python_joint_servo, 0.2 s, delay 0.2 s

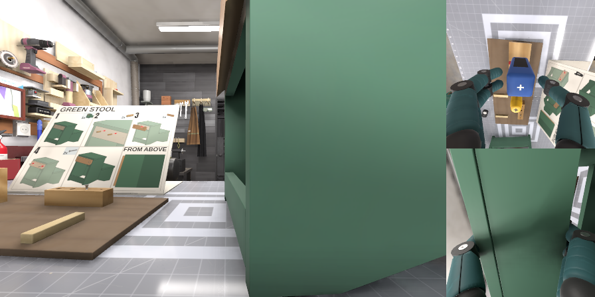R joints 87 33 -29 57 -37 84 -65, 532 23 1232, -36 93 -1, 0 -1 -100, 95, tips 0 -58 149, 12 48 146, -12 60 149. L joints 12 124 -12 42 -58 105 -21, 272 728 1183, 0 1 -100, 93 37 0, 59, tips 0 39 146, 12 -38 147, -12 -38 147. Torso joints 461. Base. Head 25 0. Camera 189 39 1081, 91 42 0, 42 -91 0
right.servo_j([1.519, 0.585, -0.514, 0.991, -0.642, 1.458, -1.139])
right.gripper.move(0.095)
right.move_thumb(0.000, -0.058, 0.149)
right.move_index(0.012, 0.048, 0.146)
right.move_middle(-0.012, 0.060, 0.149)
left.servo_j([0.202, 2.157, -0.202, 0.736, -1.011, 1.827, -0.363])
left.gripper.move(0.059)
left.move_thumb(0.000, 0.039, 0.146)
left.move_index(0.012, -0.038, 0.147)
left.move_middle(-0.012, -0.038, 0.147)
torso.move(0.461)
base.move(0.000, 0.000, 0.000)
head.move(0.438, 0.000)

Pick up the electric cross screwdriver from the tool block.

right.servo_j([1.516, 0.593, -0.508, 0.991, -0.637, 1.459, -1.137])
right.gripper.move(0.080)
right.move_thumb(0.000, -0.023, 0.150)
right.move_index(0.012, 0.023, 0.145)
right.move_middle(-0.012, 0.035, 0.153)
left.servo_j([0.452, 2.154, -0.536, 0.927, -0.950, 1.693, -0.313])
left.gripper.move(0.054)
left.move_thumb(0.000, 0.034, 0.146)
left.move_index(0.012, -0.034, 0.147)
left.move_middle(-0.012, -0.035, 0.147)
head.move(0.436, 0.001)
